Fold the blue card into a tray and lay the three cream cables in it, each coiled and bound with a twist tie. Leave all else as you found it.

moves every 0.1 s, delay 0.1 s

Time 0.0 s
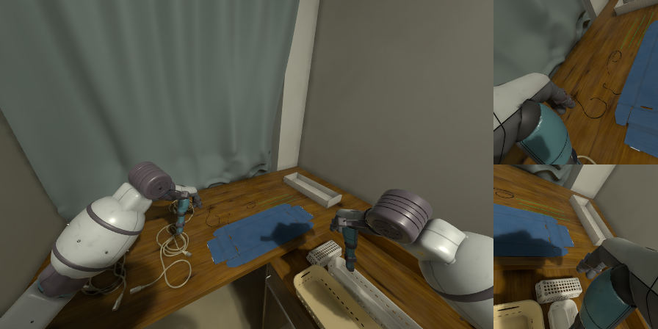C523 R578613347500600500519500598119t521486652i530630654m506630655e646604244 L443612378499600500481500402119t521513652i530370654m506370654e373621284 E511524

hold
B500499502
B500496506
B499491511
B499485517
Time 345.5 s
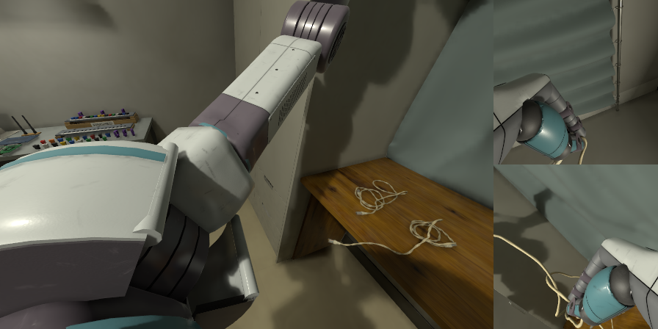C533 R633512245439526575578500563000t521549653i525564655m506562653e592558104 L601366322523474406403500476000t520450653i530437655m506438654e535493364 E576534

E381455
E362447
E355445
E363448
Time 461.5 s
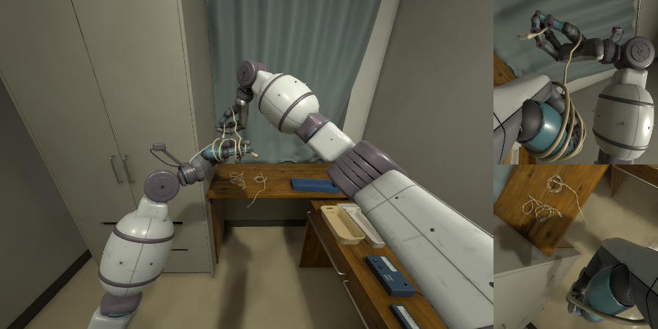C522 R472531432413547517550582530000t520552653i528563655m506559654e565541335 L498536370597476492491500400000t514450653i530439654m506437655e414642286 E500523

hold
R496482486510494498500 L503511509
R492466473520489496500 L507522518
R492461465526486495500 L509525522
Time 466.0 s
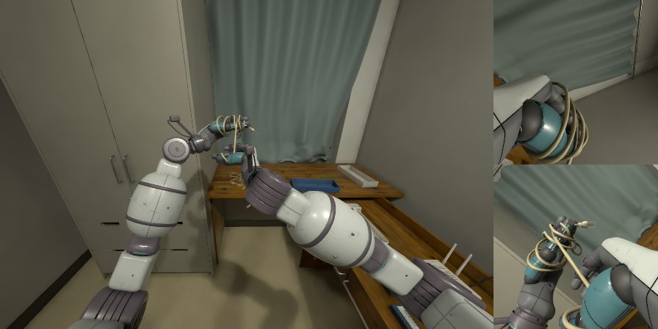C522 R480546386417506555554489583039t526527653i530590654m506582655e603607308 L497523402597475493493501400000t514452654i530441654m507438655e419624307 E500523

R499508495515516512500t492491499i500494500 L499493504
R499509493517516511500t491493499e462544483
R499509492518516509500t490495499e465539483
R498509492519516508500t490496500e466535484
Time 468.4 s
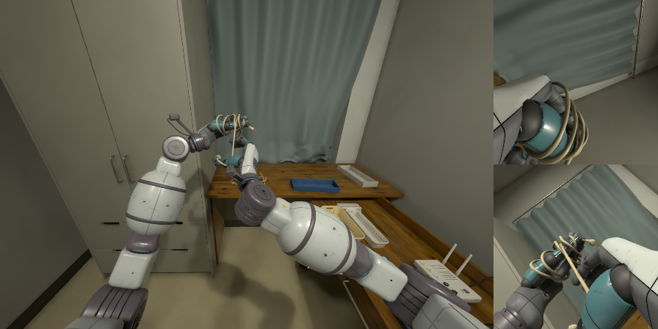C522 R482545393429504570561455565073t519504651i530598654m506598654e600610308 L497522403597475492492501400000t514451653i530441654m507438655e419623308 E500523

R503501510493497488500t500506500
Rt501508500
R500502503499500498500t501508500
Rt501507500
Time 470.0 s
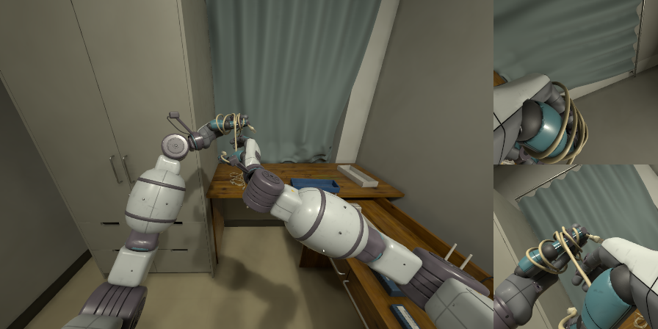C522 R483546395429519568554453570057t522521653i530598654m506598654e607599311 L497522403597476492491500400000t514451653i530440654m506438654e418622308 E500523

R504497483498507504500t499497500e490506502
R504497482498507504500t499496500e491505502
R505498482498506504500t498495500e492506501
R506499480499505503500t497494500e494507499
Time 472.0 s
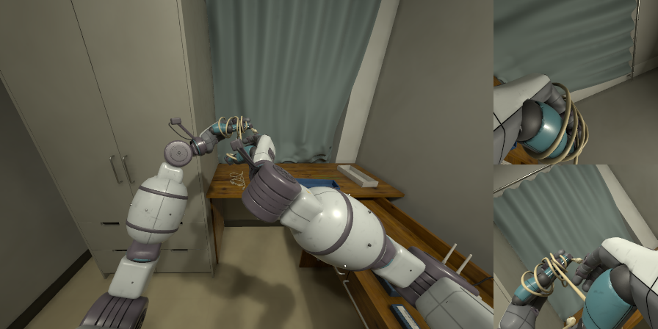C522 R494539376439524575568468566066t518512652i530598654m506598654e603600312 L499523399597475495495503400000t514453654i529442653m507439654e420626305 E500523

Rt500502499
Rt500501499
Rt500499499
Rt500499500
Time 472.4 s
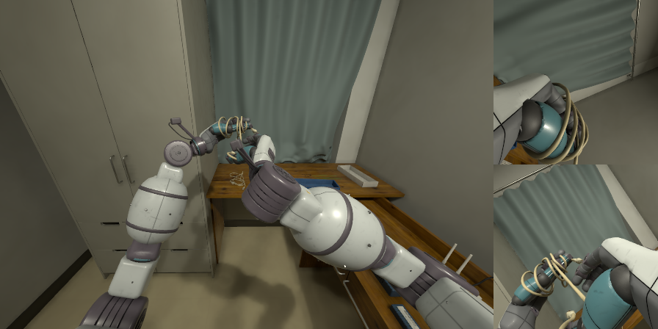C522 R494539376439524575568468566060t521518652i530598654m506598654e603600312 L499524399597475495495503400000t514453654i529442653m507439654e420626305 E500523

hold
hold
hold
hold
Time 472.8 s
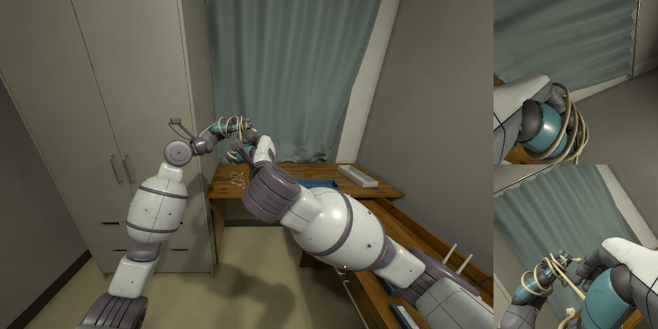C522 R494539376439524575568468566058t522520652i530598654m506598654e603600312 L499524399597475495495503400000t514453654i529442653m507439654e420626305 E500523

R497495503503501503500t499499500i500499500m500499500e497500502
R495488511504502506500t499503501i500495500m500495500e490499506
R493483514503503507500e483498509
R493481513502503507500i500495500m500495500e479497511
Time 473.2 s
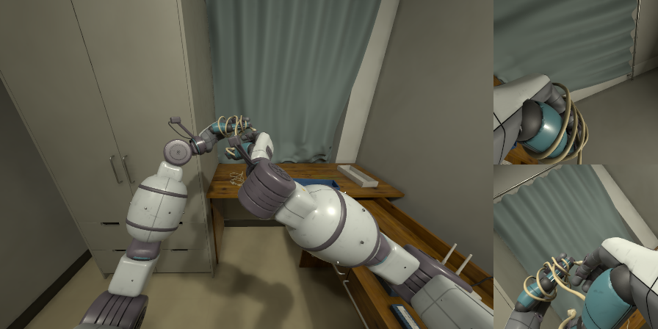C522 R493537378439520577570469564058t521519652i530597654m506597654e601600314 L499523400597475494495503400000t514452654i529442653m506439655e419626305 E500523

R492476506500503506500t501504500i500496500m500496500e475492514
R492474500499504505500t501502500i500498500m500499500e473488517
R491469497499504505500t501509499i500494499m500497499e471483518
R491471499498504504500t500501500i500499500m500499500e473482517
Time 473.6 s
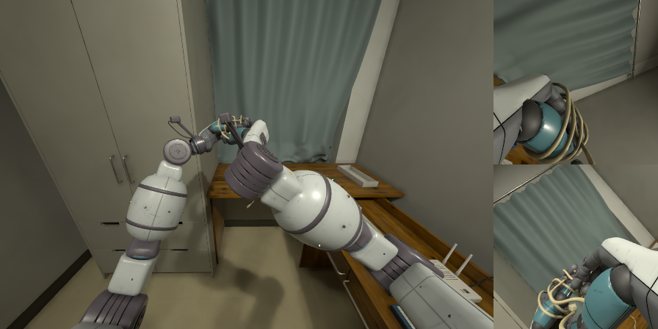C522 R490526381441514580576476560047t521525653i530591654m506592654e592597319 L498523400597475494494502400000t514452654i529442653m506439654e419625306 E500523

R491471502t500504500i500497500m500498500e476480516
R492472506499502501500t500498501i500502501m500500501e480479514
R493472509e483479512
R492470510t500498500e485478510
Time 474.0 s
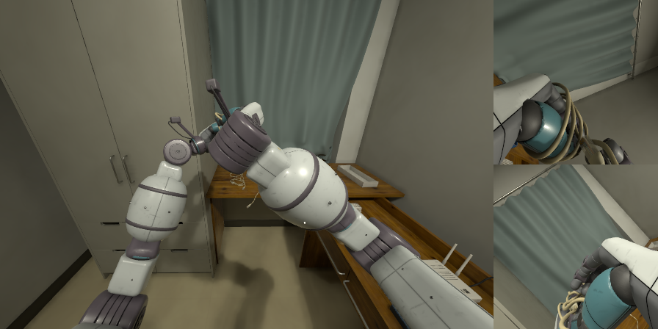C522 R486514382444514582579480558043t521527653i530589655m506590655e582589326 L498523400597475494494502400000t514452654i529442653m506439654e419625305 E500523

R493473511t500498500e487480509
R493474511500500501500e488481508
R493474512501500501500e489482507
R493475513502500501500e489483506
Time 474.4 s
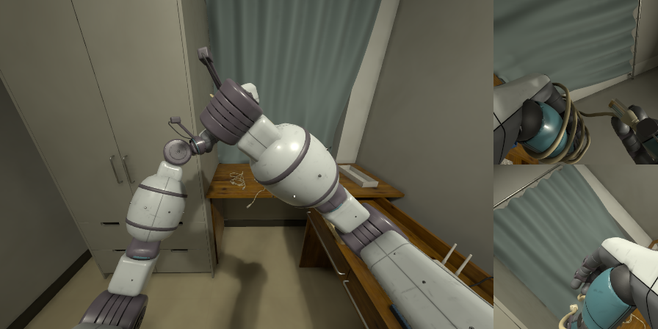C522 R483502387444514582579481558045t521525653i530590655m506590655e576580330 L498523400597475494494502400000t514452654i530442653m506439654e419626306 E500523

R493478514502499501500t501500500e490486505
R494478514502499501500e491487505
R494478515502500502500e491487504
R494480516503500502500e491489503
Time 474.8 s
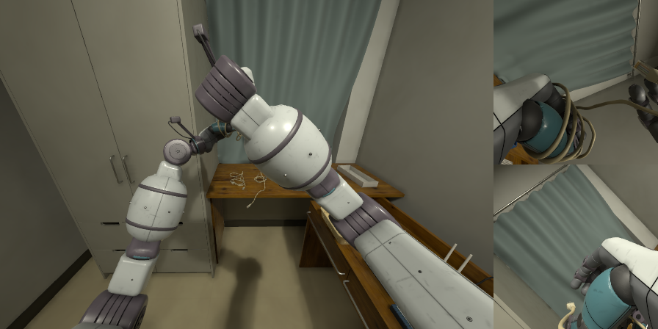C522 R481493392443511581579480558045t521525653i530590655m506590655e572573332 L498523400597475494494502400000t514452654i530442653m506439654e419625305 E500523

R494480516503499502500e492490503
R494482516503499502500e493490503
R494481516503499502500
R494481515503500502500
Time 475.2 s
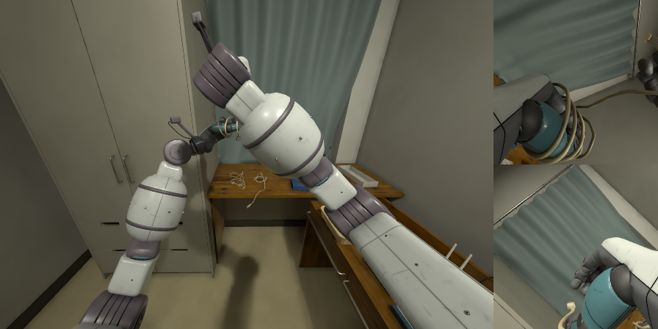C522 R478484400442506581579480558045t521525653i530590655m506590655e568569334 L498523400597475494494502400000t514452654i530442653m506439654e419625305 E500523

R496488509
hold
Rt501501500
hold
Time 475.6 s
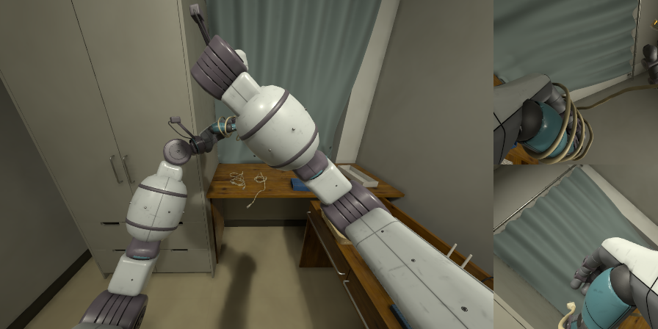C522 R476480403442504581579480558045t521525653i530590655m506590655e565566334 L498523400597475494494502400000t514452654i530442653m506439654e420625305 E500523

R501500500
hold
hold
hold
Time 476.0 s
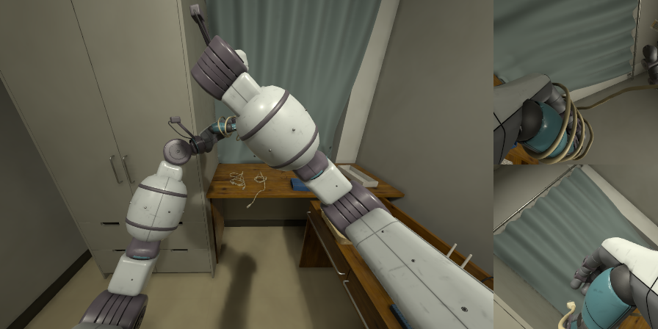C522 R476480403442504581579480557044t522526653i530590655m506590655e565566334 L498523400597475494494502400000t514452654i530442653m506439654e419625305 E500523

R498496497
R497492495
R495489493
R495490493e496490502
R495490493t500499500e497490501
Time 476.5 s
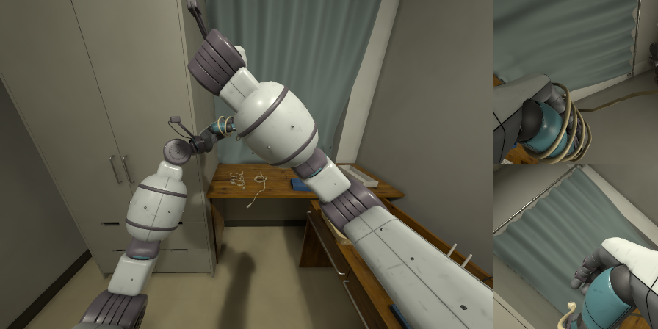C522 R476478402442504581579480557044t522526653i530590655m506590655e564564335 L498523400597475494494502400000t514452654i530442653m506439654e419625305 E500523

R496490494e496491501
R496489493e494491501
R496491494e495492502
R497493495
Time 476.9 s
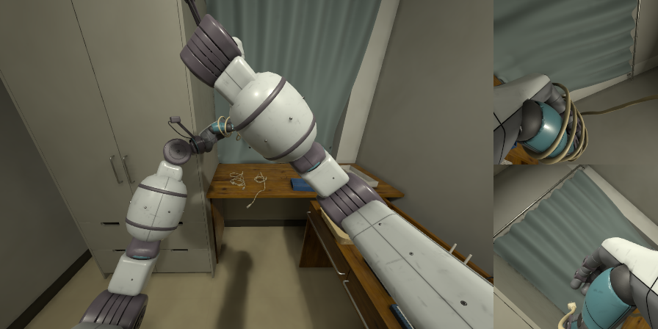C522 R473474399442504581579480558044t521526653i530590655m506590655e562561335 L498523400597475494494502400000t514452654i530442653m506439654e419625306 E500523

R499497498
hold
hold
hold
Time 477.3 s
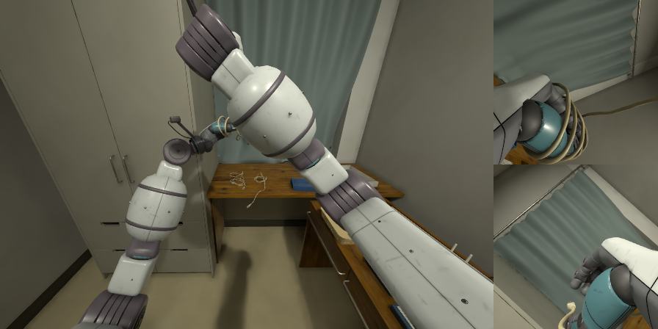C522 R473471398442504581579480558044t521526653i530590655m506590655e561559336 L498523400597475494494502400000t514452654i530442653m506439654e419625306 E500523

hold
R495497499
R490494498
R487493497
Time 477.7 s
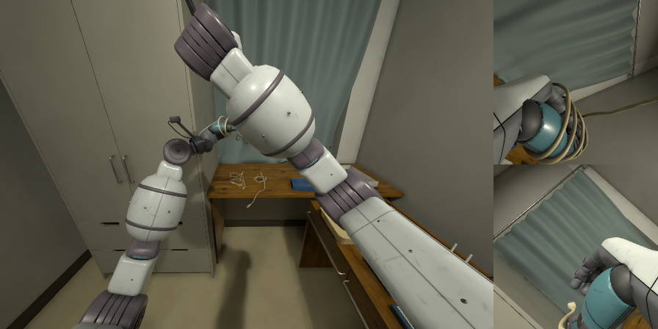C522 R472471398442504581579480558044t521526653i530590655m506590655e560559336 L498523400597475494494502400000t514452654i530442653m506439654e419625305 E500523

R487493498
R488493498
R489494498t501500500
R494496499e496493500
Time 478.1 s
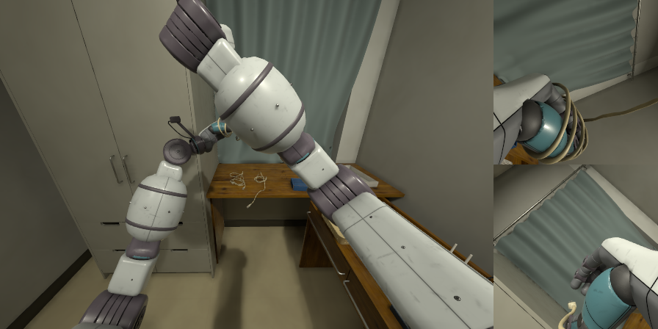C522 R467468397442504581579480558044t521526653i530590655m506590655e555556336 L498523400597475494494502400000t514452654i530442653m506439654e419625305 E500523

R498498500
hold
hold
hold
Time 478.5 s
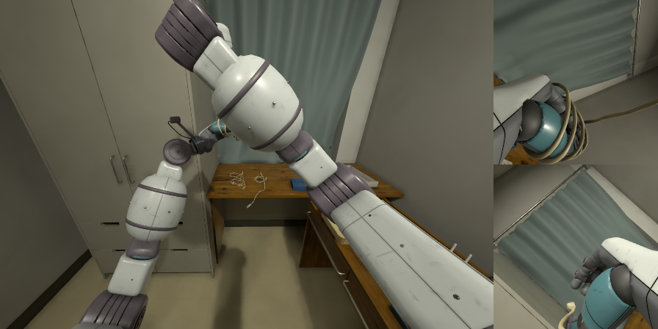C522 R466468397442503581579480558044t521526653i530590655m506590655e554554336 L498523400597475494494502400000t514452654i530442653m506439654e419625306 E500523

hold
R497497504
R496495508
R495493510
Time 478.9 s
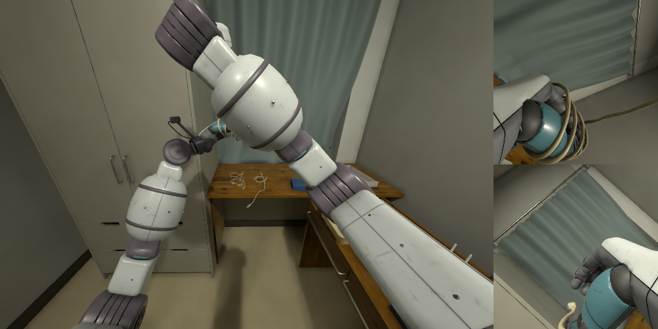C522 R465467398442503581579480558044t521526653i530590655m506590655e554554336 L498523400597475494494502400000t514452654i530442653m506439654e419625306 E500523

R494493511
R494493511
R494494510
R495494510e495491500
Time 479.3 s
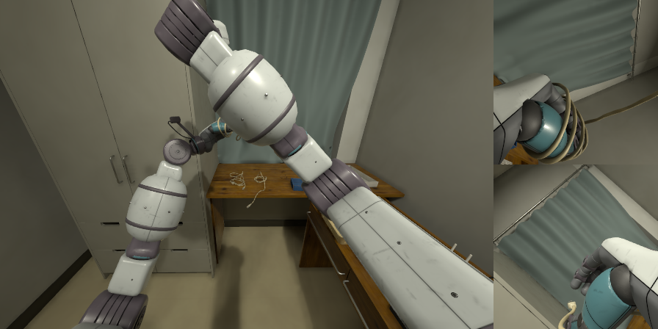C522 R463464403442503581579480558044t521526653i530590655m506590655e552552336 L498523400597475494494502400000t514452654i530442653m506439654e419625305 E500523

R495494511
R496493511
R496495510
R497497506
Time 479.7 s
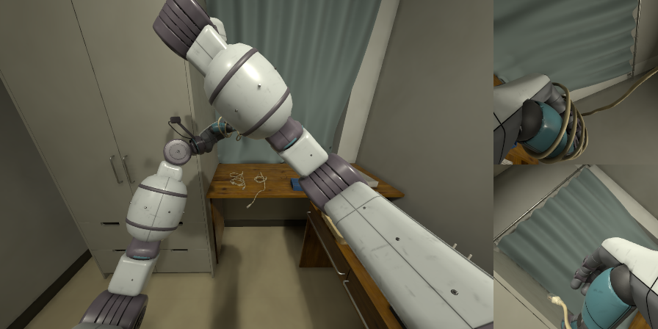C522 R461461407442504581579480558044t522526653i530590655m506590655e549549336 L498523400597475494494502400000t514452654i530442653m506439654e419625306 E500523

hold
R500499500
hold
hold
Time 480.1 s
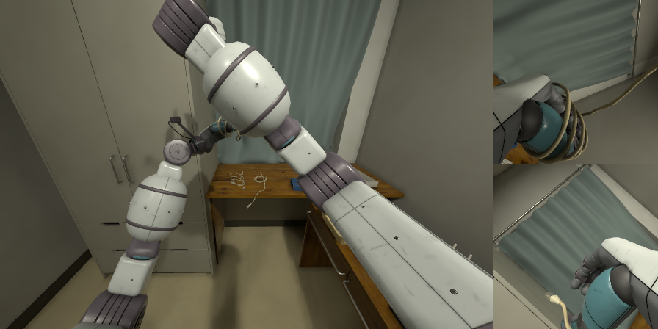C522 R460461408442504581579480558044t522526653i530590655m506590655e548548336 L498523400597475494494502400000t514452654i530442653m506439654e419625305 E500523

hold
Rt499500500
R510498501
R527494502e520501500
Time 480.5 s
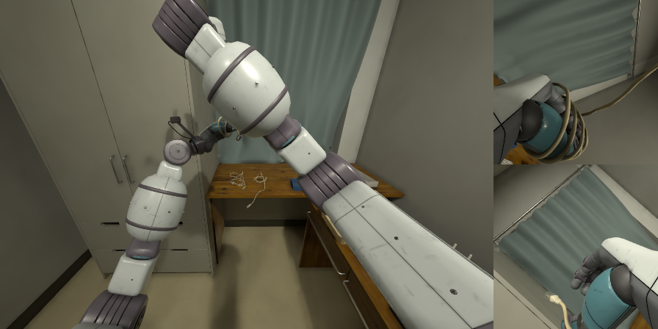C522 R461461408442504581579480558044t521526653i530590655m506590655e548548336 L498523400597475494494502400000t514452654i530442653m506439654e419625305 E500523

R541492503e530501500
R546491503500499500500e533502499
R544495503499498500500e538501498
R542497502498496500500e542500496
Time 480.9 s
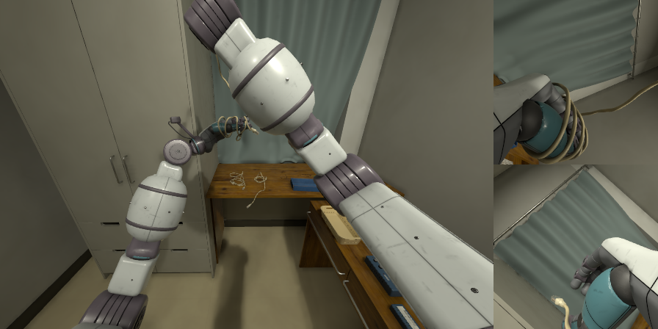C522 R476458409441504581579480558044t521526653i530590655m506590655e558549336 L498523400597475494494502400000t514452654i530442653m506439654e419625306 E500523

R541503501497493499500e543507494
R540508500497490498500e542514493
R540513499496488497500e543518491
R541518499495486497500e545520488
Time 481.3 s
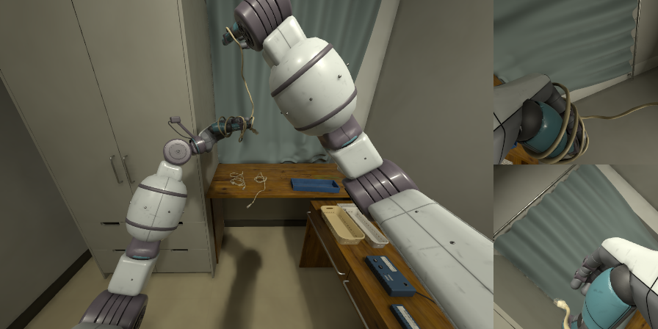C522 R493460409433508574572481567044t521526653i530590655m506590655e576551334 L498523400597475494494502400000t514452654i530442653m506439654e420625306 E500523

R540519498494484497500
R539522497494482496500
R537523497494482496500
R537523498494483496500
